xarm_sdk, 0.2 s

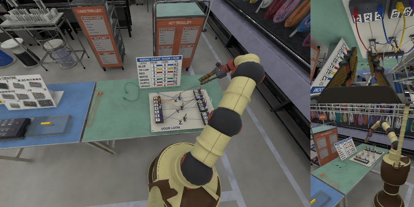R 617 -370 187, 16 66 -73, -97 24 0, 26. Base. Head -13 57. Camera 46 169 896, 52 -11 -84, -22 -98 0
arm.set_servo_cartesian([616.9, -369.6, 186.9, 180.0, 43.2, -103.7])
arm.set_gripper_position(166)
base.move(0.0, 0.0, 0.0)
head.move(-12.5, 57.2)

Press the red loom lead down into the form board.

arm.set_servo_cartesian([622.5, -325.3, 195.7, 179.9, 30.8, -100.7])
